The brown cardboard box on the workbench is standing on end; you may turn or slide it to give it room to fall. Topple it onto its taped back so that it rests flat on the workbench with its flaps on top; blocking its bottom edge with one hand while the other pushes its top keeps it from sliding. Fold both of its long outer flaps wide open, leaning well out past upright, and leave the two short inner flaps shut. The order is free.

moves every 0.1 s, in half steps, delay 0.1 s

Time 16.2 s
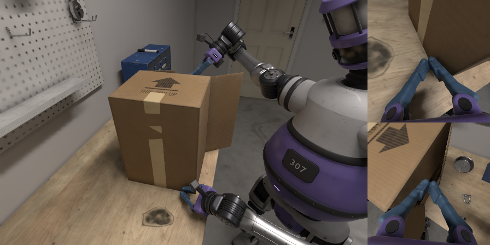C535 R504577432429565473490529595000e567572517 L497659363439547563543453577000e600635287

R435498505493494512500
R441500514
R454500527
R464500538501500502500
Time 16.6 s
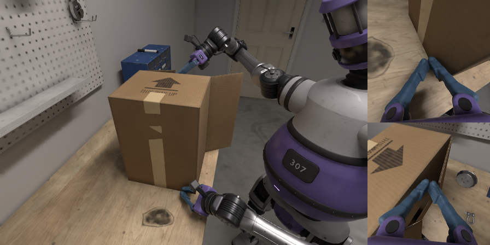C535 R490576433425556466483533593000e568573517 L497659363438547563543453577000e600635287

R469500557505494503500
R469500570510488505500
R461500572513484509500
R451500567517482507500
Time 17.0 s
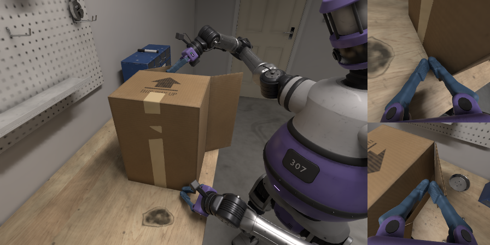C535 R482577444425556465478529593000e576572519 L497659363438547563543453577000e600635287

R441500560519480507500
R434502550519478509500
R426502537520478511500
R426500525520478511500
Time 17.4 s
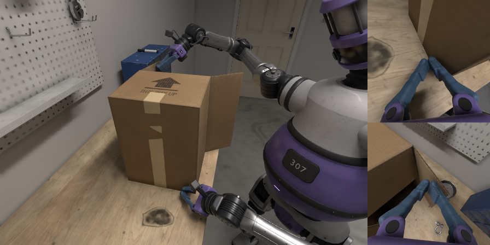C535 R469577457428557460462515591000e573573519 L497659363438547563543453577000e600635287

R442500503517474509500
R469500482514472506500
R507502460509470501500
R538502447504466501500
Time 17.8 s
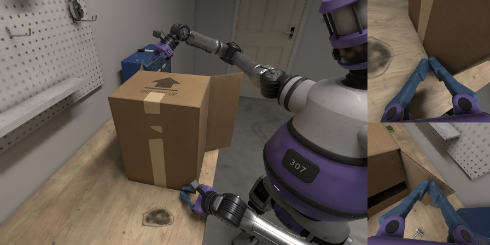C535 R457577459433558453444501583000e561578515 L497659363438547563543453577000e600635287

R562500443502466499500e512502505
R580502446501470498500e524504509
R589504448501472498500e533498511
R593504449501472498500
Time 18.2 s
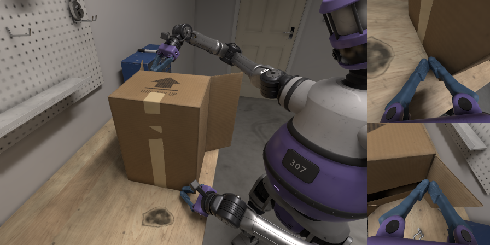C535 R470577447446559440425499567000e562579516 L497659363439547563543453577000e600635287

R595504448503472497500
R592502451501474498500
R574502461501478498500
R554502473501484498500
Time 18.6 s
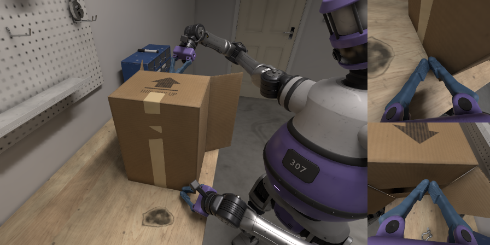C535 R490578436460561432414499550000e570577518 L497659363439547563543453577000e600635287

R529502485499490498500
hold
hold
hold
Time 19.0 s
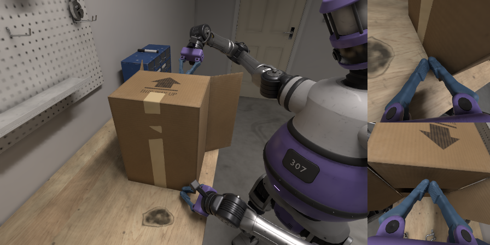C535 R497578432466561429410500543000e572578519 L497659363438547563543453577000e600635287

R498500494 L501500502
R498498488500502500500 L501500504500502500500
R498496480 L501500504
R496494474 L501500504
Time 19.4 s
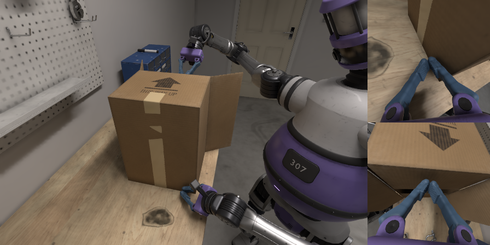C535 R497578431465561429410500544000e571578519 L497659364439547564544453577000e600635287

R493488471
R491480465 L501500502
R488476455 L500500500
R486472448 L499500498
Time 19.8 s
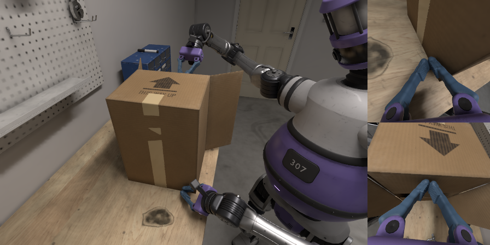C535 R496575424465561429410500544000e563578516 L498659364439547564544453577000e600635287

R484472442
R484472440 L499500498
R484472440 L499500498
R484474440 L503498495
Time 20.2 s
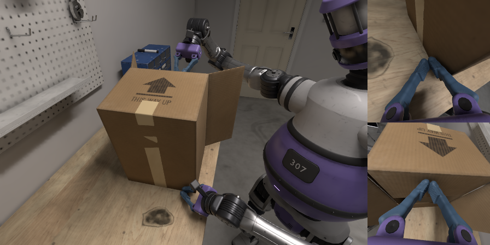C535 R493569412465561429410500544000e543584507 L497659363439547564544453577000e600635287

R485478438 L523496480
R485480436 L549492462498500501500
R484482434e445494437 L568486450497500503500
R482484434e454488439 L580478446493500504500e536498462
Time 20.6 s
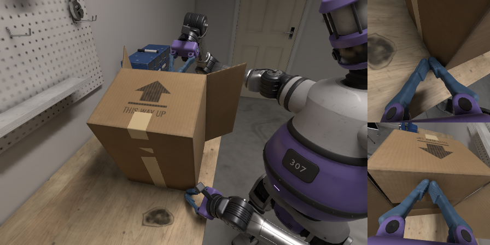C535 R489564399465561429410500544000e526587491 L503658359439547563544454577000e605635282

R482486434e460488439 L586470447487502506500e571494432
R482490434 L589464448482502510535e571486432
R484492434 L585464451478502511500e568480442
R484494434 L579464457476502511540e563474447
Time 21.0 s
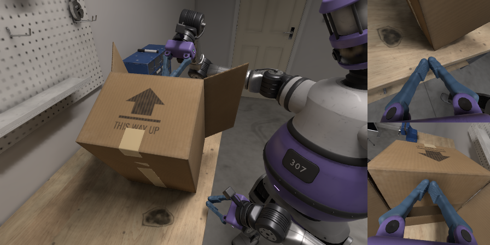C535 R485561384465562429410500544000e517584477 L521651347437550559546463581000e620634268

R482496434 L568470463472504513540
R482498434 L557472466471506513540
R482500441500502500500 L547476469471506513540
R483500453500504500500 L540480473472506513538
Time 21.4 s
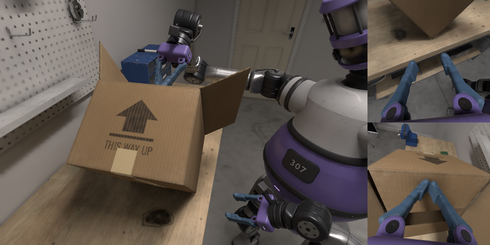C535 R482560369466562429410500544000e512582464 L537645339433555550550485585062e632629258

R485498477499510502500 L524486484481504508500
R484498501499516502500 L509494495492502502500
R474504512498518501500
R462512514498520501500 L500500500
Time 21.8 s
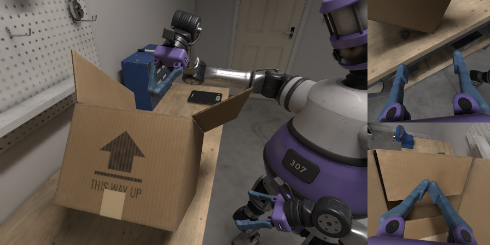C535 R478560363460561432414500550000e510581458 L543641335431557544553500585100e636625255

R444526509498522501500
R428538503499524502500
R419542502499524502500
R420542504499526502500
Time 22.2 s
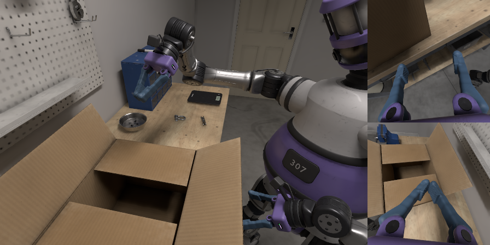C535 R466565365449560439423500564000e510583459 L543641335431557544554500584100e636625255

R420542504498526501500
R423540502498524501500
R438534502499520502500
R455524503499514502500
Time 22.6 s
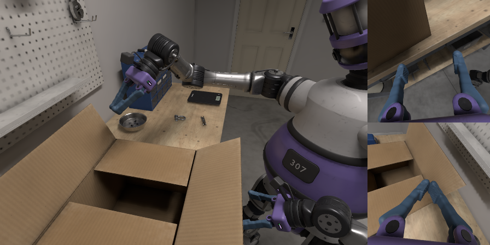C535 R449574365438560449436500577000e509586455 L543641335431557544553500584100e636625255

R478512503
hold
R500500500
R500498500500502500500
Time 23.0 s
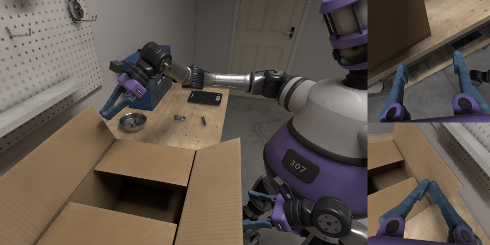C535 R442578366435559452441500581000e509587454 L543641335431557544554500584100e636625255

hold
hold
R484508501500498500500
R463516503500496500500
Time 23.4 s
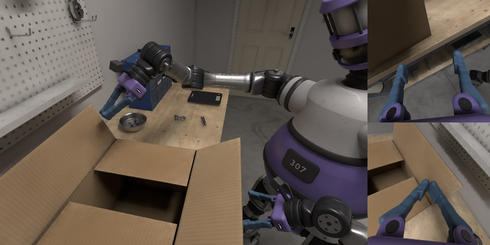C535 R442577366434559453442500581000e509587453 L543641335431557544554500584100e636625255

R445522506500496500500
R438524510
R441526512500498500500
R447526512
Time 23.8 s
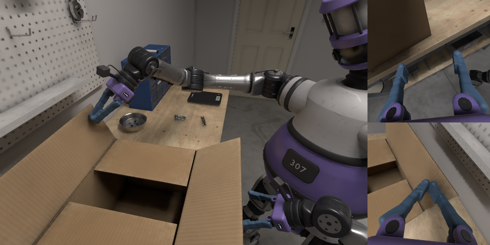C535 R432582367436559451440500580000e508588451 L543641335431557544553500584100e636625255

R451528511
R457532511
R467528508
R477522507
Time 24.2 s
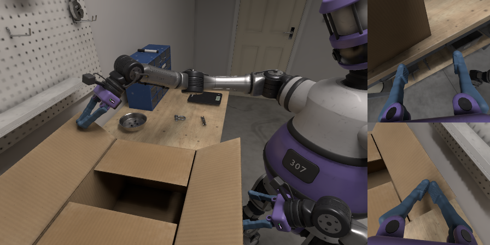C535 R421588369436559451439500579000e508589447 L543641335431557544553500584100e636625255

R490512503
R498504501
hold
hold
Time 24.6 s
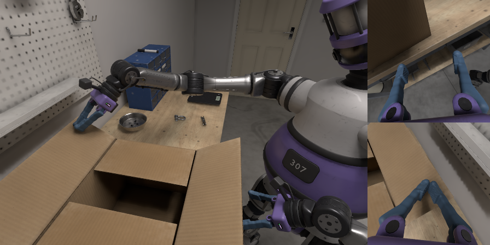C535 R418591370436559451439500579000e508590447 L543641335431557544554500584100e636625255

R507492502
R520478504500500500510
R535456506
R547444511500500500539
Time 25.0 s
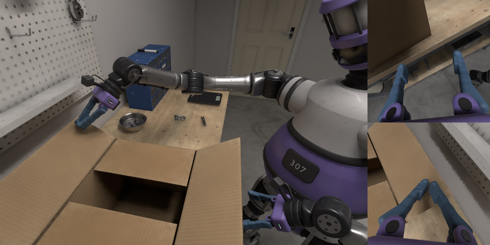C535 R421588371436559451439500579009e508589448 L543641335431557544554500584100e636625255

R557446522
R563456535500500500540
R570462545500500500532
R574464551500500500540
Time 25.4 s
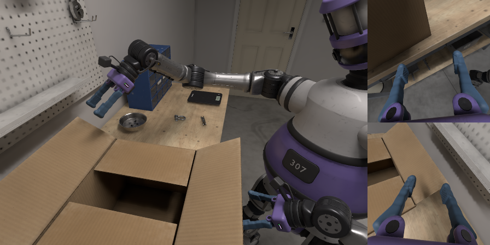C535 R434577377435558451440500580069e510587457 L543641335431557544554500584100e636625255

R574464551499500498527
R570468550
R556474539
R537484526502498499500
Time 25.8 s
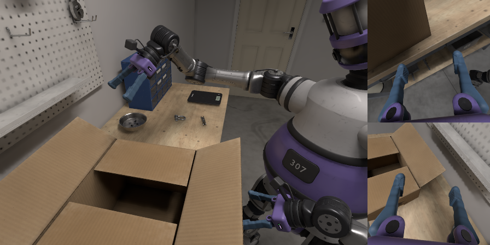C535 R450569388435558451440500580100e514586470 L543641335431557544554500584100e636625255

R519492513
hold
hold
hold
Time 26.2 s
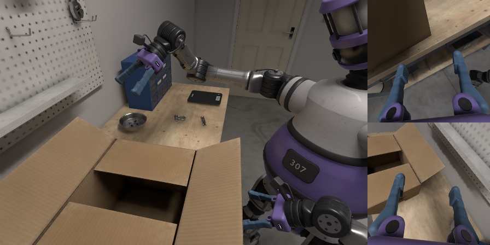C535 R453567390435558451439500579100e516585474 L543641335431557544554500584100e636625255

hold
hold
hold
hold
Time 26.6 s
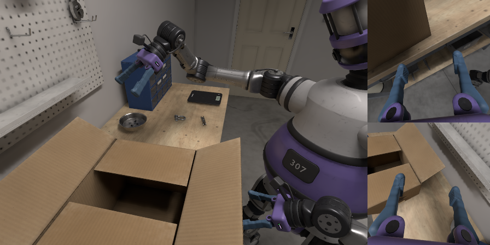C535 R453568390435559451439500579100e516585474 L543641335431557544554500584100e636625255

hold
hold
hold
hold
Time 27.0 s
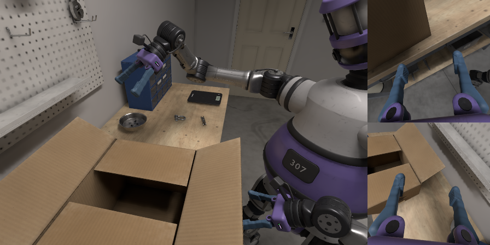C535 R453568390435559451439500579100e516585474 L543641335431557544554500584100e636625255

done
